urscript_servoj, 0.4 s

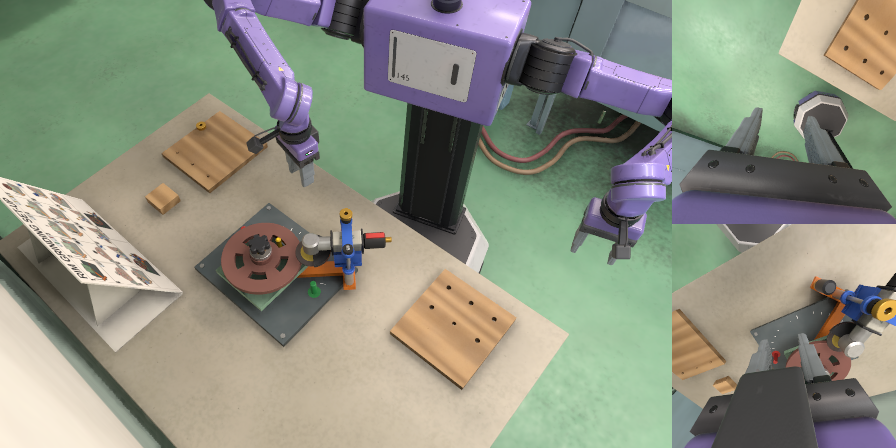R joints 131 44 57 111 88 93 57, 461 -167 1025, 1 1 -100, 49 87 1, 40. L joints 117 93 77 113 -39 -130 -112, 401 450 1022, 0 0 -100, 1 -100 0, 59. Torso joints 736. Base. Camera 1120 276 1965, -50 -28 -82, -43 90 -4
servoj([2.2815, 0.7601, 0.9960, 1.9330, 1.5378, 1.6242, 1.0019]) # right
rq_move(147) # right
servoj([2.0414, 1.6211, 1.3390, 1.9667, -0.6804, -2.2617, -1.9588]) # left
rq_move(94) # left
set_torso([0.736])
set_base([0.000, 0.000, 0.0000])

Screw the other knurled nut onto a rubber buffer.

servoj([2.5141, 1.2067, 0.7053, 2.1609, 1.2988, 1.7408, 0.2504]) # right
set_base([0.000, 0.000, 0.0002])
